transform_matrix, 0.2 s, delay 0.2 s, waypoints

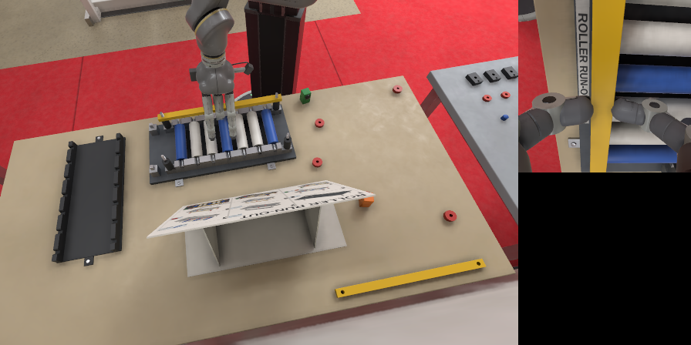R 452 -23 928, 9 -7 -99, 88 48 5, 15, tips 0 -22 157, 30 100 174, 0 16 160, -30 94 176. Base. Camera 927 283 1594, -41 -16 -90, -31 95 -3
matrix: -0.475 0.875 0.093 0.452 0.874 0.481 -0.069 -0.023 -0.105 0.048 -0.993 0.928; gripper: 0.015; thumb: 0.000 -0.022 0.157; index: 0.030 0.100 0.174; middle: 0.000 0.016 0.160; ring: -0.030 0.094 0.176
base: 0.000 0.000 0.000

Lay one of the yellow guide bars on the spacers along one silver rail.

matrix: -0.483 0.871 0.087 0.452 0.869 0.489 -0.073 -0.023 -0.106 0.041 -0.994 0.928; gripper: 0.037; thumb: 0.000 -0.036 0.158; index: 0.030 0.112 0.168; middle: 0.000 0.031 0.160; ring: -0.030 0.108 0.169
